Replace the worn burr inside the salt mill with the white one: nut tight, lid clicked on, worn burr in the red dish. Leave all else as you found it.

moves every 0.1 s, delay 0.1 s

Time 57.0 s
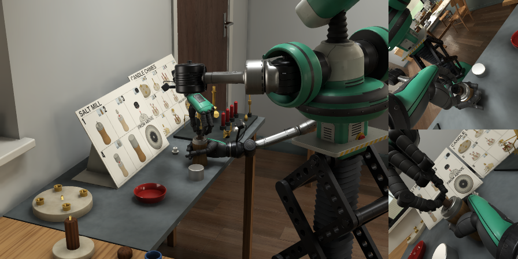C522 R497709723419510442442495581000t515536621i521557623m505540615r488551620l473595607e628680744 L503690729500600501433499574033t515477624i524430625m506429626r490460566l478461559e497623670

hold
Ri498485495m500497498r500496498l499497501
L500500500
hold
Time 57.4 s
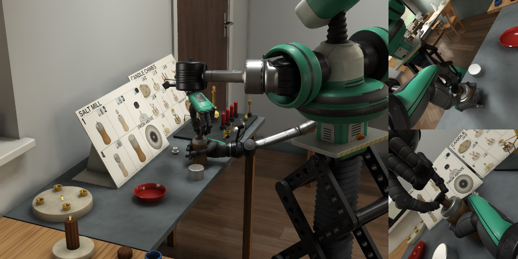C522 R497710723419510442442496581000t515536621i521558623m505540615r488551620l472593608e628681744 L503690729500600500440500580033t515477624i524430625m506429626r490460566l478461559e497622673

Ri500483494m500497497r501499499l500499500
hold
Rt500529488i499485495
Ri499488496m500497498l500501500 Lt500497500i500503500m500504500
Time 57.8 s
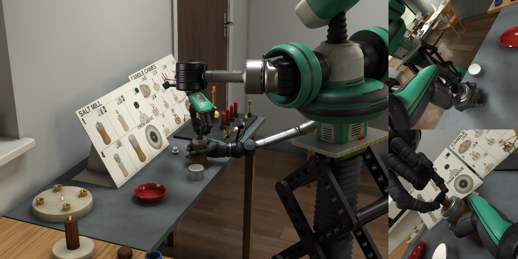C522 R497710723419510442442496581000t515535621i522557623m505540614r488550619l472591609e628681744 L503690729500600500440500580033t515477624i524430625m506429626r490460566l478461559e497622673

L501500500501499500500t500495500i500505500m500505500
Ri499485495l500502499 L500500500501498500500m500506500
L500499500500497500500t500496500i500505500m500506500
L500499500500496500500t500496500i500505500m500506500
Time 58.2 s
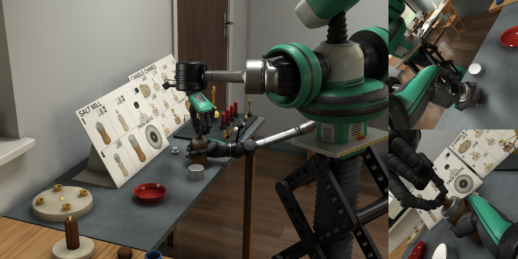C522 R497710723419510442442496581000t515535621i520558623m505540615r488550619l472592608e628681744 L503690729500600501438499579023t515473624i524435625m506435626r490460566l478461559e497622673

Ri500484495m500497499r499500500 L501499500500495500500t500501500i500505500m500501499
Ri501485496l500502499 L501500500500494500500t501495498i499502499m500503498
L500500500500491500500t502488496i499503498m500506497r500499498l501499498
Ri500486496l501503499 L500499500500484500500t502484496i499505498m500507497r500500497
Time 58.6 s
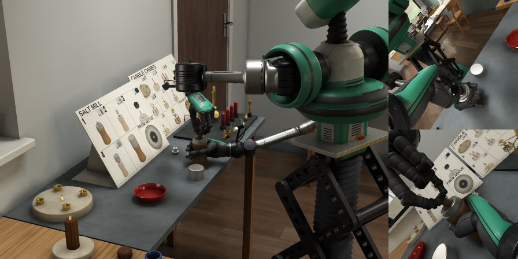C522 R497710724419510442442496581000t515535621i520559623m505540615r488550619l472591608e628681744 L503690729500600500433500574021t515473624i524437626m506436625r490460566l478461559e497622672

L500499499500467500500t501489498m500506498r500500497l501499497
L501500499500452500500m500507498r500500497e495500469
Ri499484494m500498499r500500501l501503499 L501500499500446500500t501489497r500500497l500500498
Rl501504498 L501499499500445500500t502486496i498506498m499508497r500500497l500500498
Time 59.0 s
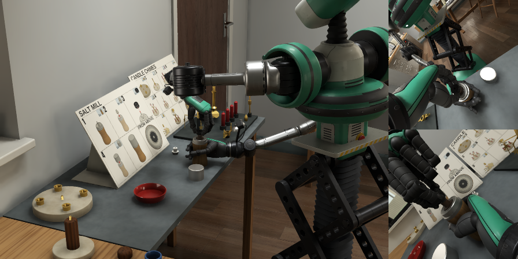C522 R497710724419510442442496581000t515535621i522559624m505540615r488551619l472594607e628681744 L503690729499600500404500528019t515471624i524437625m506437625r490460562l479460556e496623664

Rt501529487m500497497r501498499l500497501 L501499499501444500500t502484496i498507498r500500497l500500498e501498449
Rr501496498l500497501 L501499500501444500500m500509497r500499497l500499498
Rt501529488m500497498l498499501 L501499500501444500500t502484495m500508497l500499498
Ri498487496r500498499l499499500 L501500500500445500500r500499498l500499498
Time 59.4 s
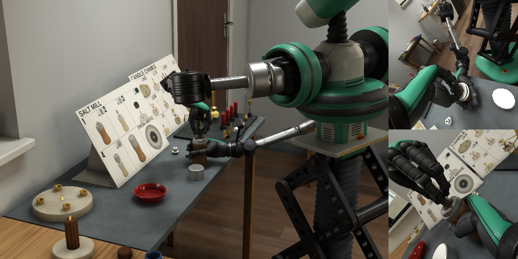C522 R497710723419510442442496581000t515536621i522557623m505540615r488551620l473592608e628680744 L503690729500600499414499449019t515471624i524437625m506437625r490460558l478459553e496622644

L501499500501450500500
L502500500501454501500
Ri499485495r500499500l500501500 L502500500500457501500r500498499
L502499500500460500500
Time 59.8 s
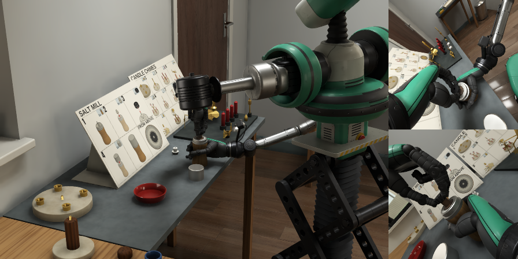C522 R497709723419510442442496581000t516535621i521558623m505540615r488550619l472591609e628680744 L503690729500600499463499407019t515471624i524437625m506437625r490459557l478458552e500621628

L501499500500461500500
L501500500500461501500
Rt500529488l501502499 L501500500500460501500
L501499500500458501500e493498515
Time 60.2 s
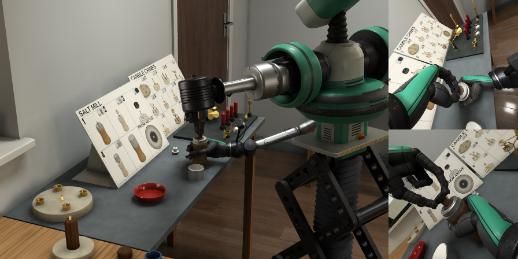C522 R497709723419510442442495581000t515536621i520558623m505540615r488551620l472592608e628680744 L503690729500600499528499404019t514471624i524437625m506437625r490457556l478458551e502621624

L500499501500453501500
L500499501500447501500
Ri500486496 L500499501499444500500
L500499501499444500500
